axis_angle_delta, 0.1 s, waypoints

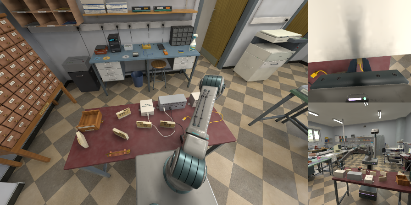R 547 -423 57, -1 0 -100, 0 -100 0, 16. Base. Head -9 49. Camera 1 138 803, 65 -10 -75, -15 -99 0

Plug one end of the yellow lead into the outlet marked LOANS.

position: 0.0 0.0 0.1; rotation: 0.83 -0.09 0.54 0.9; gripper: 0.0
base: 0.0 0.0 0.0
head: 0.5 0.0
